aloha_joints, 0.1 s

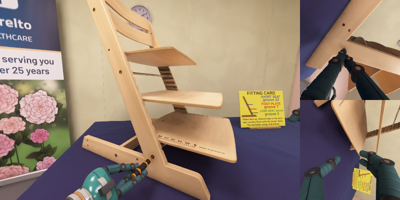R joints 33 104 -51 120 -1 -12 96, 492 -390 239, 83 25 -49, 47 15 87, 46, tips 0 -32 145, 12 31 147, -12 31 146. L joints 12 5 -14 94 63 -16 163, 544 53 110, 85 -52 -5, 36 53 77, 0, tips 0 -12 148, 12 -17 157, -12 -40 157. Torso joints 484. Base. Head 0 9. Camera 201 0 360, 99 0 -15, 0 -100 0
[0.204, 0.091, -0.241, 1.638, 1.096, -0.282, 2.846, 0.00, 0.000, -0.012, 0.148, 0.012, -0.017, 0.157, -0.012, -0.040, 0.157, 0.568, 1.813, -0.896, 2.100, -0.019, -0.212, 1.683, 0.36, 0.000, -0.032, 0.145, 0.012, 0.031, 0.147, -0.012, 0.031, 0.146, 0.484, 0.000, 0.000, 0.000, -0.002, 0.150]

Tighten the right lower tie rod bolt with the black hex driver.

[0.215, 0.103, -0.242, 1.633, 1.106, -0.294, 2.850, 0.00, 0.000, -0.056, 0.102, 0.012, -0.011, 0.156, -0.012, 0.026, 0.139, 0.572, 1.811, -0.900, 2.098, -0.013, -0.212, 1.678, 0.37, 0.000, -0.032, 0.145, 0.012, 0.031, 0.147, -0.012, 0.031, 0.147, 0.484, 0.000, 0.000, 0.000, -0.002, 0.150]
